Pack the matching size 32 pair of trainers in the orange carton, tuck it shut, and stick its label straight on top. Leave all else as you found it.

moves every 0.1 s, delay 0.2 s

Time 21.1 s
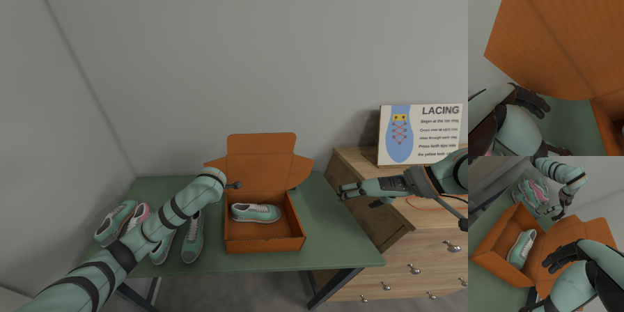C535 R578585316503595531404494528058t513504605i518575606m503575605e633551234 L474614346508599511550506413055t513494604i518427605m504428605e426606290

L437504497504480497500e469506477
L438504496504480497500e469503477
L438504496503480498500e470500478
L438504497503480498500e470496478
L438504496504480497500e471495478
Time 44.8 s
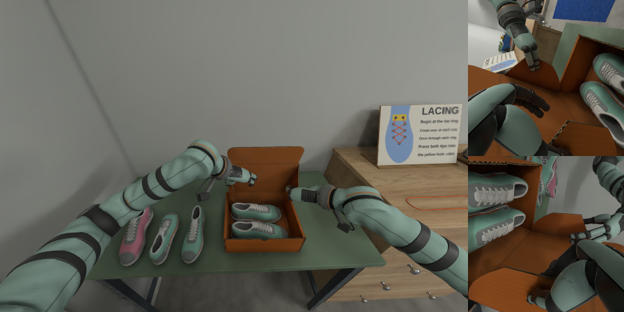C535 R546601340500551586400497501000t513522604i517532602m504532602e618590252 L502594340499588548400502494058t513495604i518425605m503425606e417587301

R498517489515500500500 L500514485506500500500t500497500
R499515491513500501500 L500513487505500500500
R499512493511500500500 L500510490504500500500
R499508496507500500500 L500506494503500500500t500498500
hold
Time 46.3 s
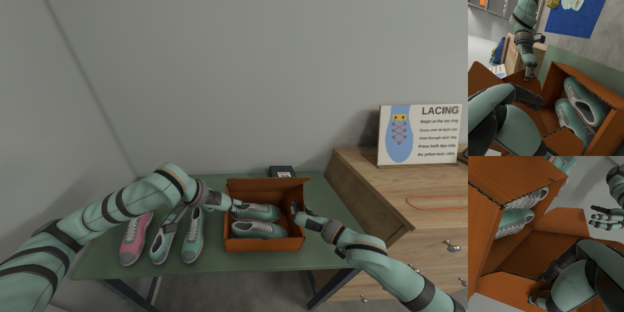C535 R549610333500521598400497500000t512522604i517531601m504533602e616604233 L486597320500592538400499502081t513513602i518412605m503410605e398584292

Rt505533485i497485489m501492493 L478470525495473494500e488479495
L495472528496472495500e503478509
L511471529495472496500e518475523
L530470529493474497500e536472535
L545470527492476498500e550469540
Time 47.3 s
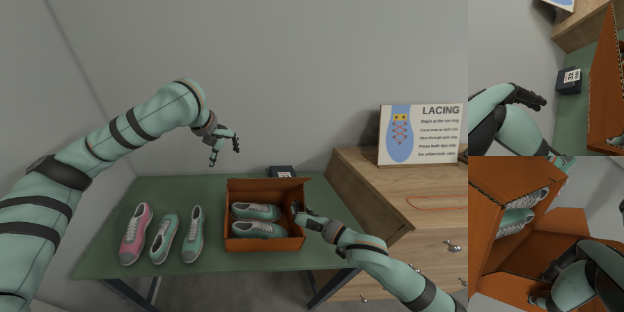C535 R549610333500521598400497500000t512523604i517531601m504533602e616604233 L494565344497600501434499425081t512511603i518412605m503410606e414551308

L546495503499484499500e550486503
L540504495503486499500
L536511489505487500500
L530514485505489500500
L523514484505491500500
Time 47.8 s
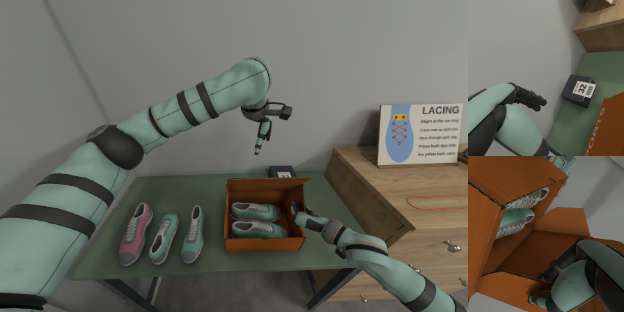C535 R549610333500521598400496500000t512523604i517531601m504533602e616604233 L521561348499600494461494408081t512511603i518412605m503410606e443539312

L513513482503495500500
Rt505532485m501490493 L504513481
L499513482
L499513483
L499515484499500500500
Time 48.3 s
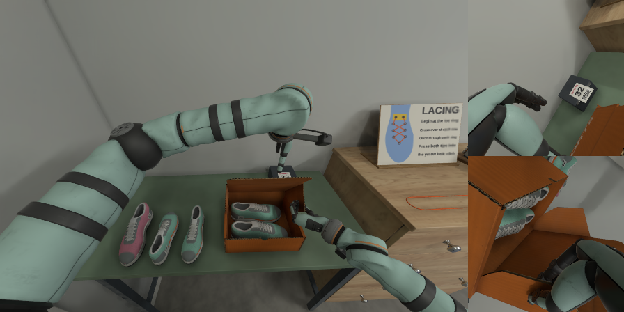C535 R549610333500521598400496500000t512523604i517532601m504533602e616604233 L531569340499600500474499404081t512511603i518412605m503410606e452539311

L499517486498500500500
L499520490498500500500t501500500
L499522493498500500500
L498522497t501498501
L498523500499500499500
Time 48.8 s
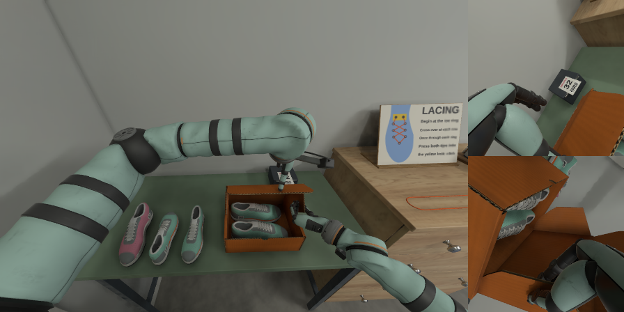C535 R549610333500521598400496500000t513523604i517532601m504533602e616604233 L532578333499600497474497404081t513512603i518412605m503410606e451542312

L498523503499500499500t500495502
L498522506499500500500t499493503
L499522508499500500500t499491503e501521500
L499522508499500500500t498490503
L498520509499500500500t498489504
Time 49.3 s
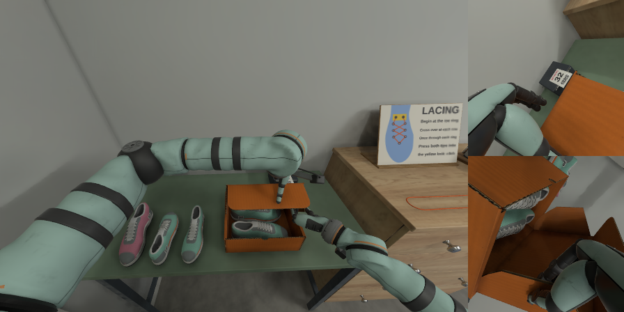C535 R549610333500521598400496500000t513523604i517532601m504533602e616604233 L531590333499600494474494404081t514516601i518412605m503410606e450550313

L498517508t499489503
L498510505
Rt505532486m501489492
Lt499490503
L499501501
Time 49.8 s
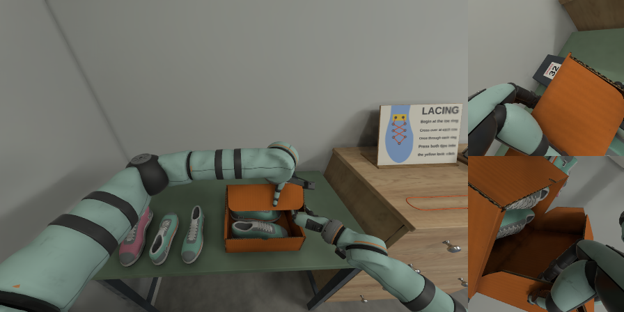C535 R549610333500521598400497500000t513523604i517531601m504533602e616604233 L531600337499600491474491404081t513512602i518412605m503410606e450557313

Rt504526491i498488492m501492494
Rt501509498i499496498m500497498
Rt500499500i500501500m500501500 Lt499490503
Rm500502500
Rt500499500i500502501m500502500
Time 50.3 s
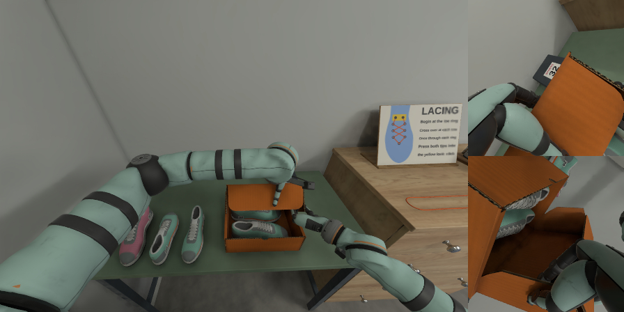C535 R549610333500520598400497500000t512522604i517532601m504533602e616604234 L531600337499600491474491404081t513511602i518412605m503410606e451557313

Rt500499499i500502501m500503500
Rt501496499i501508501m500509501
Rt501493500i501521502m500519502
Rt500492500i501523502m499525502
Rt500496501i500520502m499522501 Lt501494502
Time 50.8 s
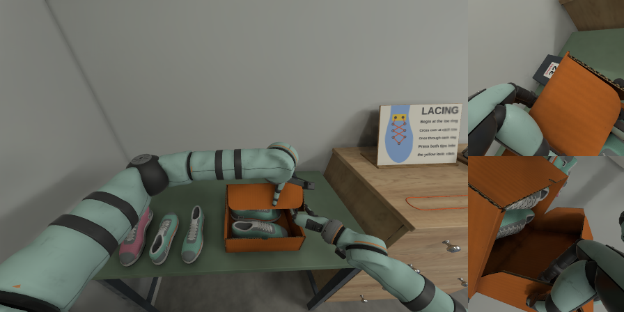C535 R549610333500520598400496500004t512519604i517535603m504537602e616604233 L531600337499600491474491404081t511509604i518412605m503410606e450558313

Rt500501500m499521499
Rt500504500m499514499 Lt501495501
R499498497t500505500m499509500 Lt501496501
R501499488m499503501
R504499478m499500501 Lt501496501
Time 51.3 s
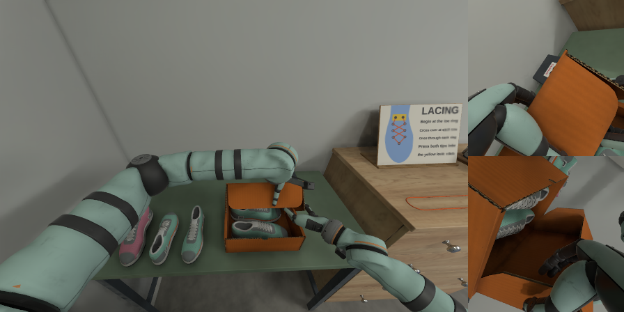C535 R549610333499521598400496500037t513514604i517560605m503569603e616604233 L531600338499600491474492404081t512508604i518412605m503410606e450558313

R506500468500501501500m500494501 Lt501497501
R508500463499502504500m501490501
R516499473495505511500m501491501
R525498488491508517500 L499501499t500497501
R527498500489510521500m500497500 L499508495505499500500t500498501
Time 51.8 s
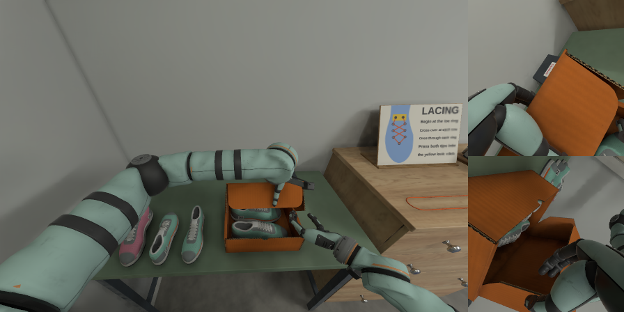C535 R552610320500522598400494502033t513518604i517560605m503567605e618603219 L531600338499600492474492404081t513509604i518412605m503410606e450558313

R523499509489511522500e491511491 L499517489511499500500
R515502518489511523500e481525502 L499521485515499500500
R507504525488511523500e472533513 L499523484517499500500t500497501i500499500
R500506532488512523500e463538522 L499523485518500500500
R495507536488512523500e456537529 L499523486518500501500
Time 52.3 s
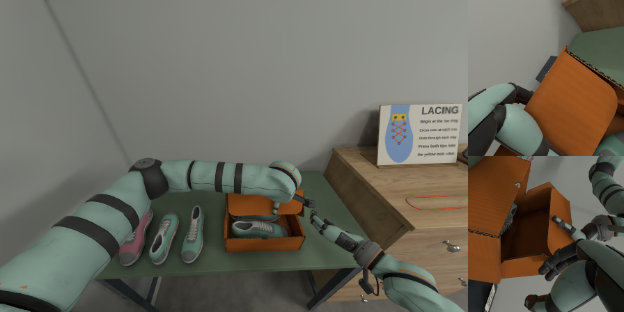C535 R564611321505542591412459524030t513518604i517560605m503561605e616606212 L531606334499600505475505403081t513511603i518411604m503410606e451561313

R493508538488511523500e453533533 L499522488518500501500
R493508538488511523500e452526535 L500520488516501500500
R493509538488512522500 L500513489504501500500
R493508538488512522500 L499506492491500500500i501503502m501501500
R493508538488512522500 L499503494484500500500t499496501i501505502
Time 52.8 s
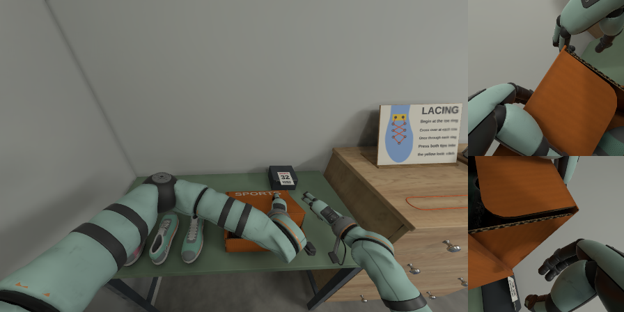C535 R563617341498564577444435552030t513518604i517560605m503561605e594623227 L532618328498593537475536410081t513511603i517408603m503409605e455570310

R494508538488512522500e465500538 L499502496482500500500i501507503m501504500
R494508539489511522500e477493538 L499502497481500500500m501505501
R494507538490510520500e487488537 L500503498481500499500i501507503m501505501
R495504532493507512500e496487531 L500504499481500499500t499499500m501505501
R497500523497504505500e503488523 L499504499482501500500t499500500
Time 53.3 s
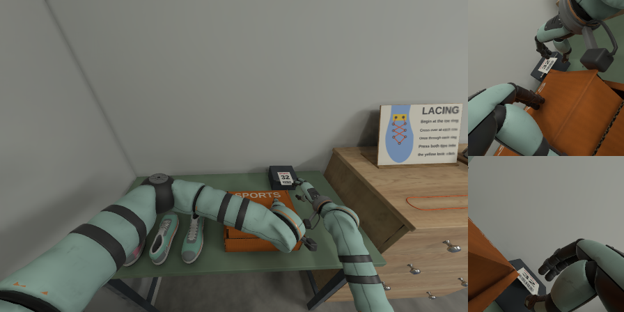C535 R560623362482576563486435575030t513518604i517560605m503561605e575625247 L532620324499599512476511404081t513509604i517409604m503408604e453570310

R499498512 L499504498485501499500t500503500m500504501
L499504498489500499500i500498499m500504501
L499502499494500500500i499496499
R499497499500500500500 L499501498497500500500
hold
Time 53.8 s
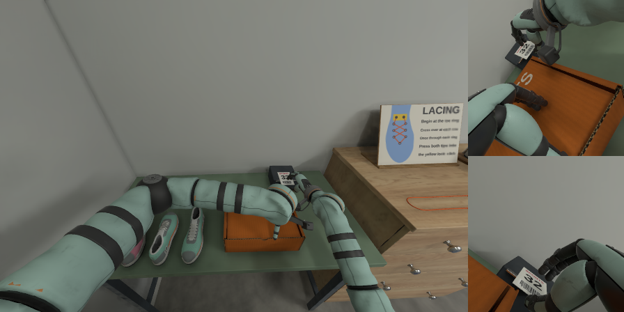C535 R558625372477577559499439580030t513518604i517560605m503561605e575621256 L532623323500599483476484404081t512510603i518415605m504411605e451571310

R500499500
R500500500 L499501499
R500505505 L499497499m500504502
R500511510500501500500 L499492498
R500511513 L499488499m499501501
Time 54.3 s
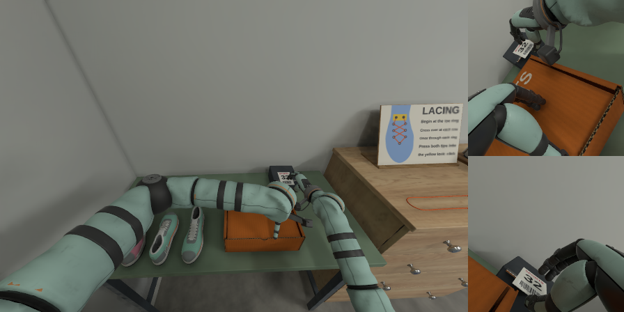C535 R558625372477578559499439580030t513518604i517560605m503561605e575621257 L532623323500598482475482405081t513510603i517411604m504410605e451571310

R499509514 L499486500m500498499
R499504513500500499500 L499486499m500497499
R500500511 L499488498
R500498506
L500497499
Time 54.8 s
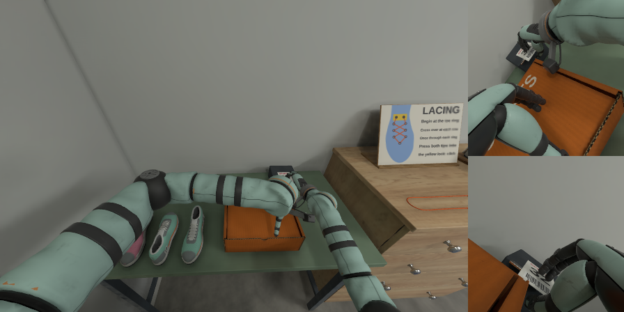C535 R558631379478578559500440580030t513518604i517560605m503561605e575617262 L532617323500598481476481405081t513510603i517411604m504412606e451567311

R499498499
L499498499
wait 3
R498498499 L499499500
hold
R499498499
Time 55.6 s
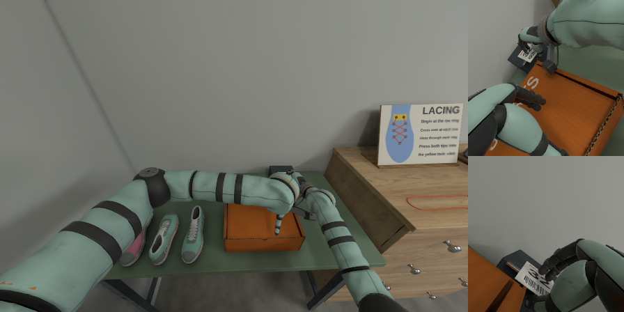C535 R559631381478578559500440580030t513518604i517560605m503561605e575616264 L532616323500598481476481405081t513510603i517411604m504411605e451566311

L499498499
hold
R499497498t500504500i500496500m500495500
R499496497
R499495497t500504500i500496500m500495500
R499495498t500504500i500496500m500495500
R499496499i500496500m500495500
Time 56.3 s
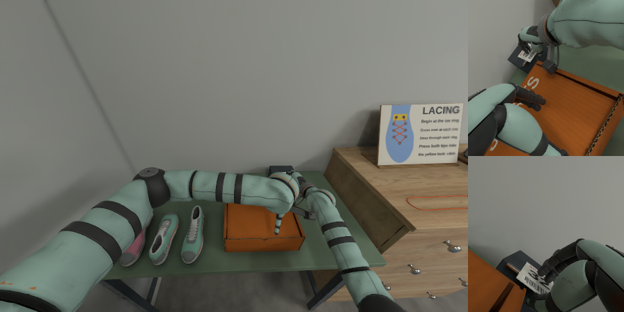C535 R558630381478578559500440580023t513521604i517557605m503557605e575616264 L532616323500598481476481405081t513510603i517411604m504411605e451566311

R499496499t500504500i500496500m500495500
R499496498t500504500i500495500m500495500
R499496498t500504500i500495500m500495500
R499495498t500504500i500495500m500495500
R499495498t500504500i500495500m500495500
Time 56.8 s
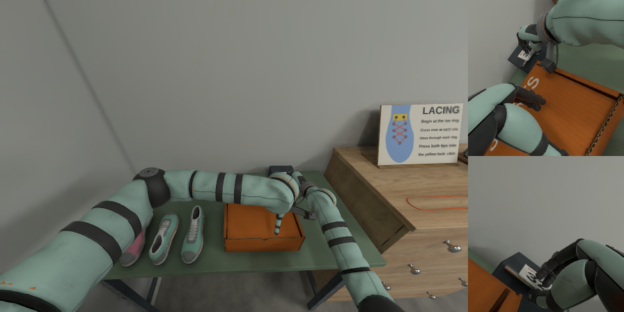C535 R558629380478578559500440580012t513526604i517551605m503550605e574616264 L532616323500598481476481405081t513510603i517411604m504411605e451566311

Rt500504500i500495500m500495500
Rt500504500i500495500m500496500
R500498499t499504500i500496500
Rt499504500m500499500
R499498499t499505500
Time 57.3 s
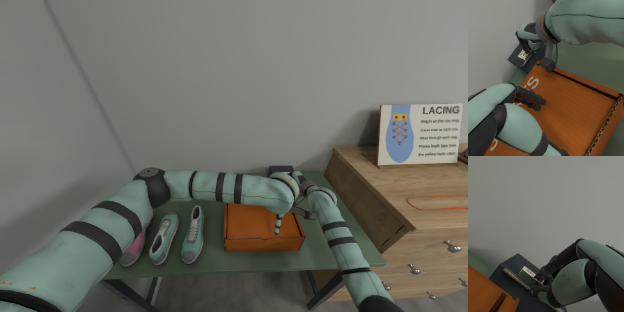C535 R558628380478578559500440580000t513531604i517544606m503543606e574616263 L532616323500598481476481405081t513510603i517411604m504411605e451566311

Rt500502499i500497499m500498499
Rt500506498i500494498m500496498
Rt501511495i499491496m501494497
Rt501513495i499491496
hold
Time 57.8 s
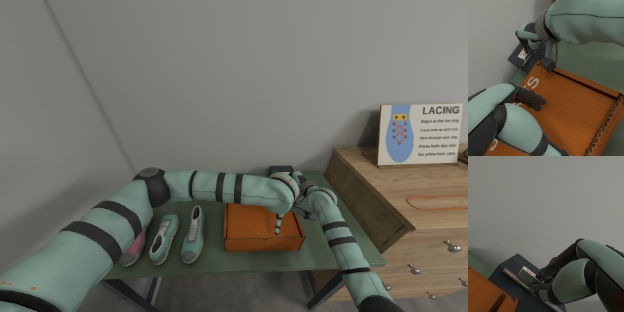C535 R558628380478578559500440580000t513532605i518542606m503543606e574616263 L532616323500598481476481405081t513510603i517411604m504411605e451566311

hold
Ri499492497
R499495496 L496498500500501500500
R500490491 L491497502501504501500
R499483488 L484496505501509502500
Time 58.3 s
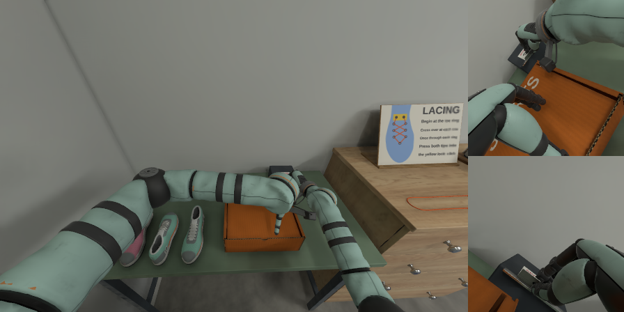C535 R558628380478578559500440580000t513533604i517542605m504542605e574616263 L532616323500598481475481405081t513510603i517411604m504411605e450566311

R499477489 L476496508501514502500
R498470489 L469495511501518503500
R496465488 L462495514501522504500
R490467482502500500500e504502495 L459494516501524504500
R480478472505500500500e505509483 L460494516501523504500
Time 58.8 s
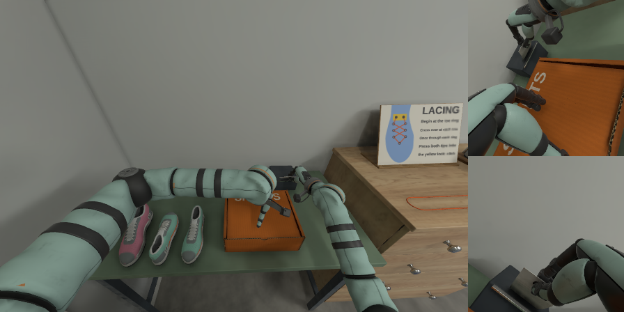C535 R558616375478578559500440580000t513533604i517542605m504542605e574618261 L519614328492598484454482413081t513510603i517411604m504411605e439567312

R470490464508499501500e499516472 L464494513502521504500
R465498460510499501500e495518466 L470495510502518503500
R462501458510499500500e495516464 L478496508501513502500
R462503458510499500500e495514464 L487497505500508502500
R462504459510498500500e493512465 L494498502
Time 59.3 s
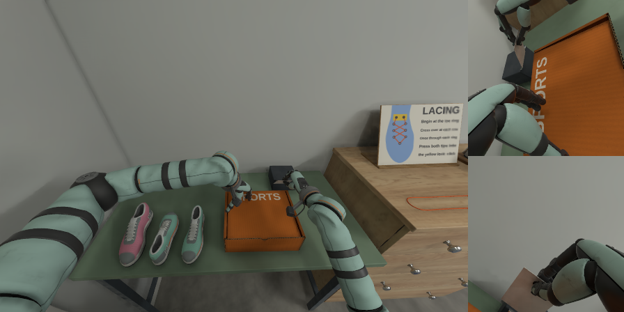C535 R545609358478570568500430572000t513533604i517542605m504542605e574624249 L500612336481598492425480437081t513510603i517411604m504411605e420567308

R462504459510498500500e489511464 L498499500500501501500
R466503462509499501500e482509465
R472502469507499501500e478506469
R479501478505499500500e480504476
R487500486504499500500
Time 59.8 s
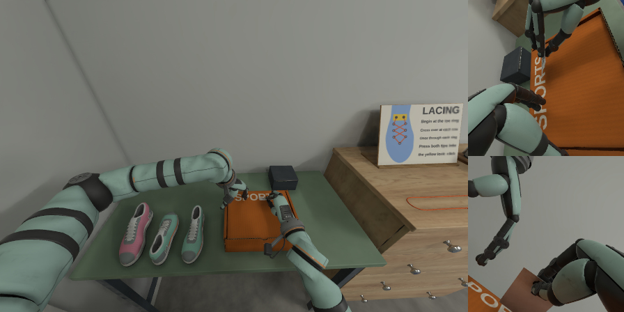C535 R526610337477557579500419558000t513533604i517542605m504542605e567631229 L497612337479597493422479441081t513510603i517411604m504411605e417567308

R493500492t502511496
hold
hold
hold
hold
hold
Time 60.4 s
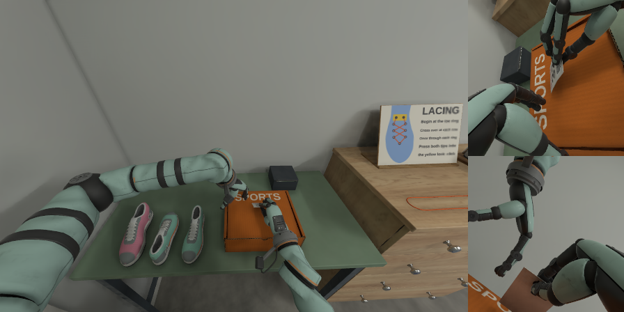C535 R521611332476553581499416555000t513533604i517542605m504542605e561632221 L497612337479597493422479441081t513510603i517411604m504411605e417567308

R501499499 L501498499
R501500499
hold
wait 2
R500505499500499501500 L508501497
R500512499500499502500 L516504495
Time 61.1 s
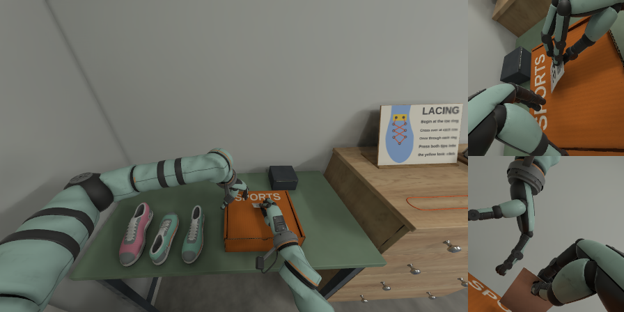C535 R521611332476553581499416555000t513533604i517542605m504542605e561632221 L498612337479597493422479441081t513510603i517411604m504411605e417567308

R501513497 L522505495
R501512495 L524506494
R500511494 L524507494501501499500
R500510493 L521508494
R500509494 L514508495
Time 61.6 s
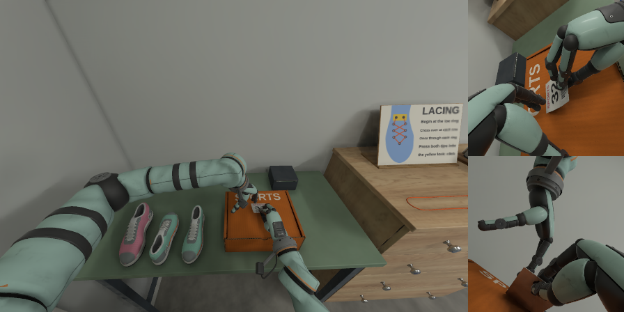C535 R521617331474553581500416555000t513533604i517542605m504542605e560632217 L507615335479597493422479441081t513510603i517411604m504411605e425568310

R500508495 L507509496
L502510498
L500510498
L500509498500500500500
L500508498
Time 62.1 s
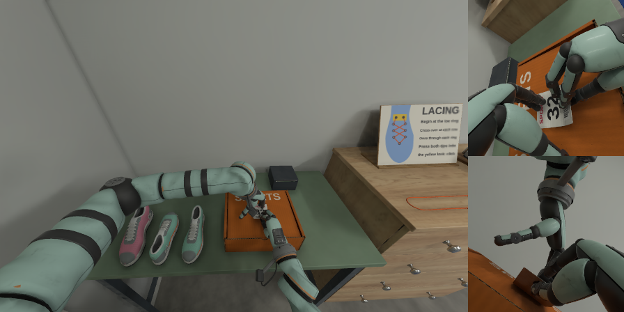C535 R521622329474553581500416555000t513533604i517542605m504542605e558632213 L513621334479598494422480441081t513510603i517411604m504411605e431572310

L499507498m500499500
L499506498
hold
Lm501498501
hold
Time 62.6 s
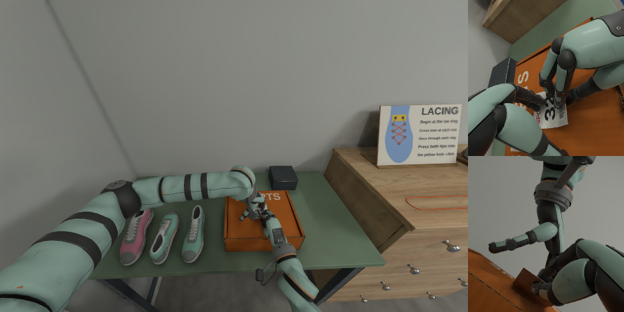C535 R521622329474553581500416555000t513533604i517542605m504542605e558632214 L513623334481598495421482441081t513510603i517411604m503411604e431574310

Lm502497502
R501499500t503512496
hold
hold
Rt502509497i500494498m500497499 Lm502496501
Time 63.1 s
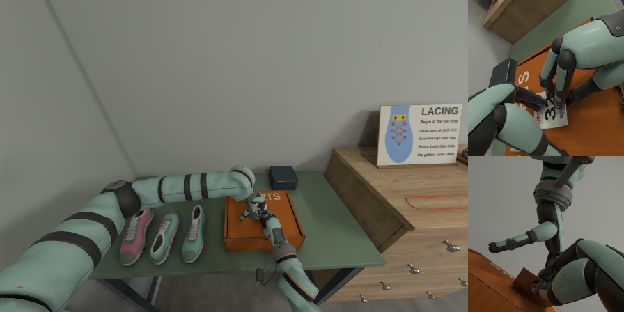C535 R521622329474553581500416555000t514533604i517542605m504542605e558632214 L513623334481598496421482441081t513510603i517411604m503411605e431575310

Rt501503499i500498499m500499499
Rt500499500i500501500m500501500
Rt500499500
Rt500498500i500503501m500502500
Ri500506501m500503500 Lm502495500
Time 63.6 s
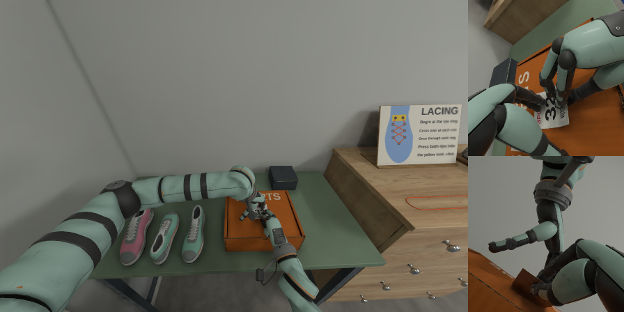C535 R521622329474553581500416555000t513532605i517541605m504542605e558632214 L513623335481598496421483441081t513510603i517411604m503411606e431575310

Rt500495499i500510500m500508500
Rt500490499i500510499m500510500
Rt499489499i500510499
Rt499491500i501506500m499505500 Lm502494500
Rt499494500 Lm502494500
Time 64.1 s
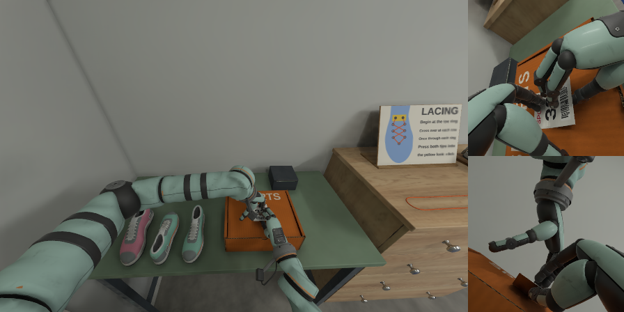C535 R521622330474553581500416555013t513525604i517549605m504551605e558632214 L514623335482598496421483441081t513510603i517411604m503411605e431575310

R501498493
R501498488t500498500
R501498485t501499500
R501497483t502499501 Lm500494500
R500495479t502500501
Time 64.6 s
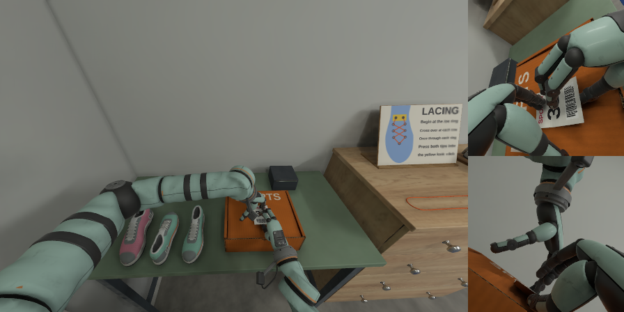C535 R521622327474553581500416555022t511519604i518554605m503554605e558632212 L514622334482598496421483441081t513510603i517411604m507411605e430575310

R500495478t501503501 Lm499494500
R500496480t500506500 Lm498495500
R501496483
R501497490 Lm497495500
hold
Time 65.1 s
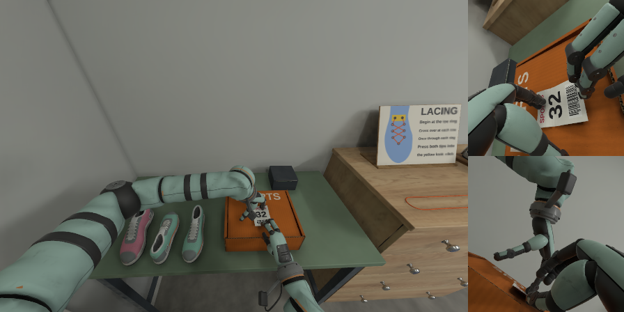C535 R522620316474553581500416555019t513522605i518554605m503554605e558631203 L514623334482598496421483441081t513510603i518411604m507410605e431575310

Lm496496500
hold
Lm496496500
Lm495496500
R500500501 Lm495496500
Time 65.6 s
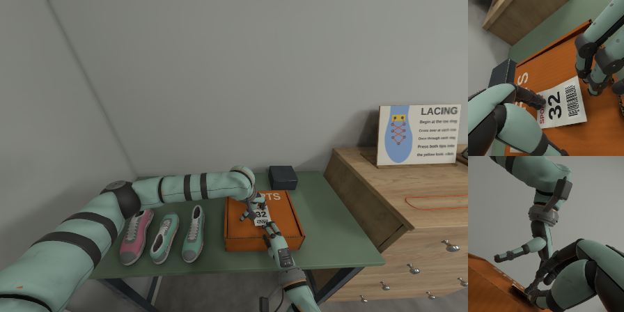C535 R522620315474553581500416555017t513524605i518554605m503554605e558630200 L514623334482598496421482442081t513510603i517411604m506410605e430575310

R500500502 Lm495496500
Lm495496500
Lm495496500
Lm494496500
hold
R504498502499501499500t500495500i500506500m500505500 L498506498
R513496503496503498500t500489500i500511500m500511500 L498506492m495497500
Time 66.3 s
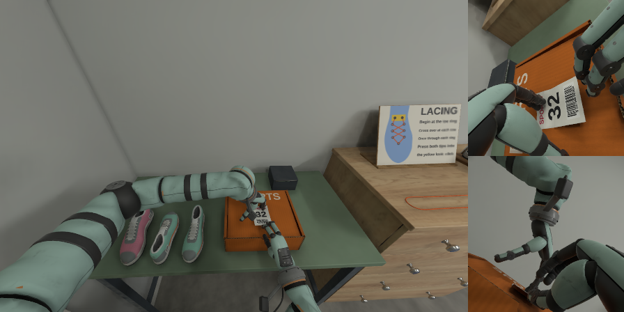C535 R522620315474553581500416555017t513524605i518554605m503554605e558630200 L514623334482598495421482442081t513510603i517411604m504410605e430575310

R523495506493505496500t500484500i500516500m500516500 L498505487
R533492508490506493500t500483500i500517500m500517500 L499505483m498501501
R538490508488507492500 L500504480m502505502
R540490509488507493500e530499525 L501503479m505508503
R540489511488506494500 L500502479497500502500m506511504
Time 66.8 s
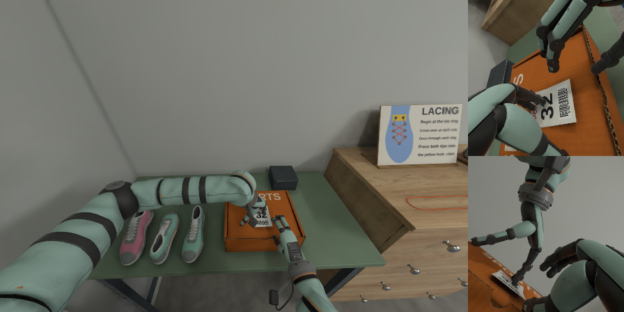C535 R532618317483562577499422563047t513510605i518569606m503570605e566631204 L514623329481598496421483441081t513510603i517411604m495402603e430575309

R539489513487505495500 L500502480t500501500m507512504
R538490516487503496500 L501502481m507512503
R538490518487502497500 L504502483m507512503
R537490519487501499500 L509502488m506510502
R535491518488501500500 L513502494m505507502
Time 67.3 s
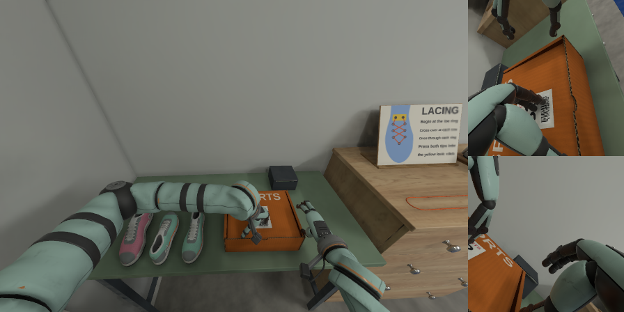C535 R553614324497579561498439579060t512503605i518576606m503576605e582629220 L514623319481598495422482441081t513510603i517411604m499408605e430575309

R529492515490501500500 L512501502m505503501
R520494510493500499500 L506501510m505498500
R510496505496500499500 L501500515m503493500
R503497502 L499500517m502489499
L498500518m502488499
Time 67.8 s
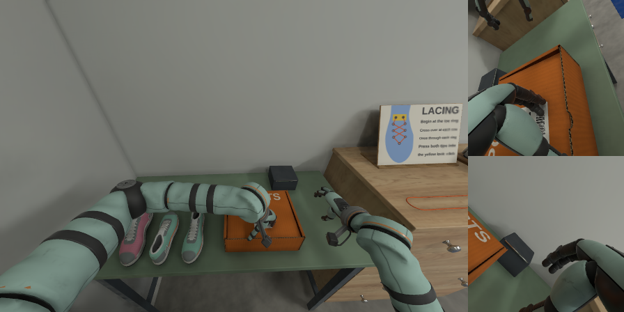C535 R570611332498590543498457590060t512503605i518576606m503576605e594622235 L519623319480598494422480441081t513511603i517411604m506423606e435575310

L497501518m501487499
L497501518m499487499
L497501518m498487499
L493501515m497488498
L487502510
